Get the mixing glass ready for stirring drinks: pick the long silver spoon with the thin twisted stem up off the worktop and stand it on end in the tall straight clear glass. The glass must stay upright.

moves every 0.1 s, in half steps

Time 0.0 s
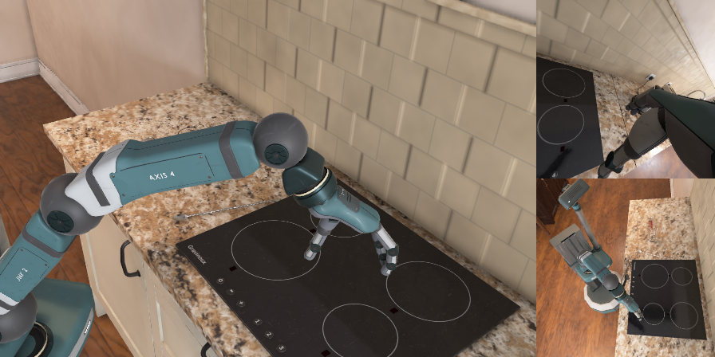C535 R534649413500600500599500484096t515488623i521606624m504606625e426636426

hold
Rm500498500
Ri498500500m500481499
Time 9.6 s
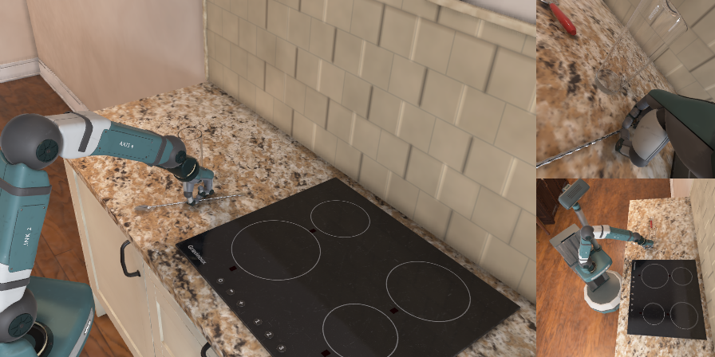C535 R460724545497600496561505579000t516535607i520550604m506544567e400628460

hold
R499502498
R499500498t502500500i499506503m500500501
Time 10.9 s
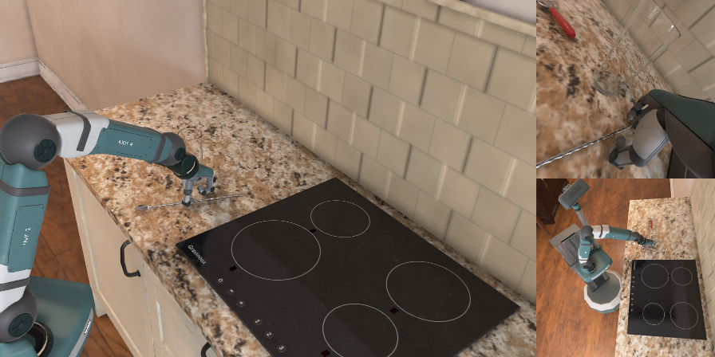C535 R460722544497600496561505579022t516521607i517573607m506543574e399628459

R503500501
R507502502500502500500
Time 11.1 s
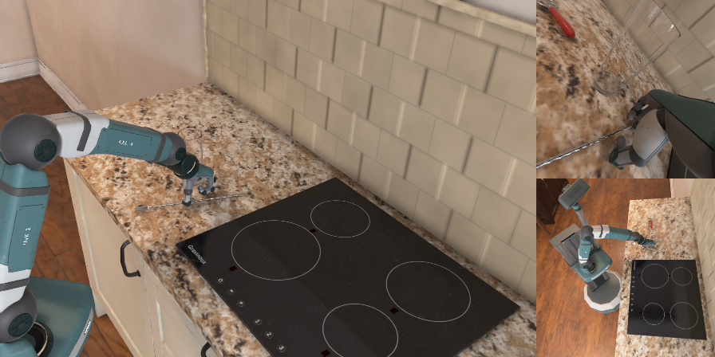C535 R460722545497600496561505579022t516521607i517572607m506543574e399628459

R511504501
R511504501
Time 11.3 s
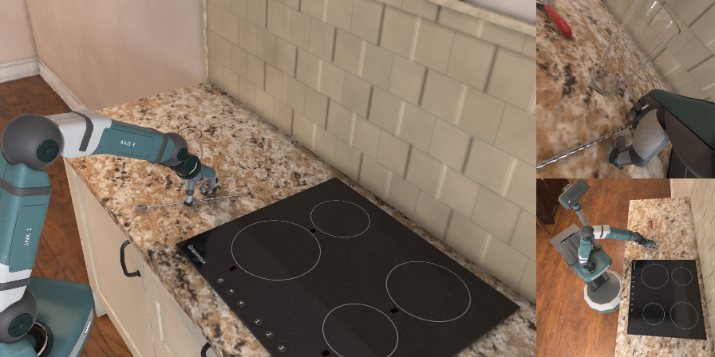C535 R462722545497600496561505579022t516521607i517572607m506543574e400628460

R509506501
R504510501
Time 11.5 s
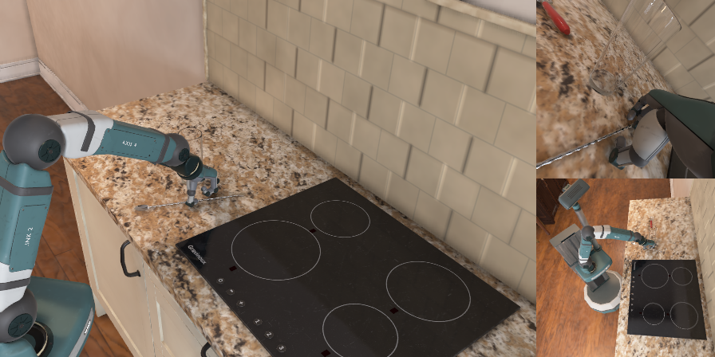C535 R463723545497600496561506579022t516521607i517572607m506543574e401629460

R502512499
R502512499
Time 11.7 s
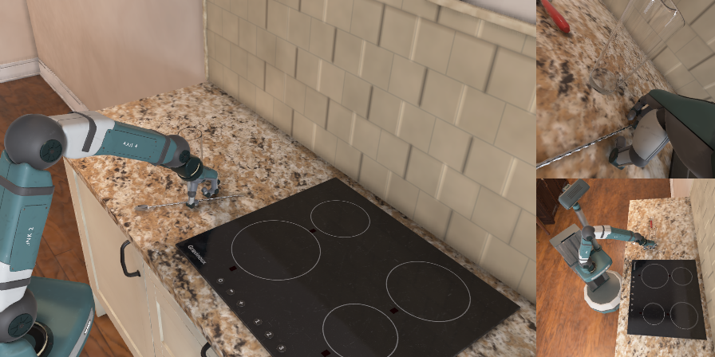C535 R463724545497600496561505579022t516521607i517572606m506543574e401629461

R500498500
R499498498
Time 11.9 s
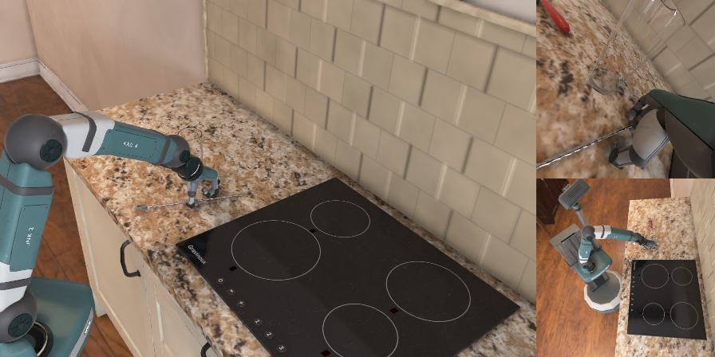C535 R463724545497600496561505579022t516521607i517572607m506543574e401629461

Ri500501502
Ri500500501
hold
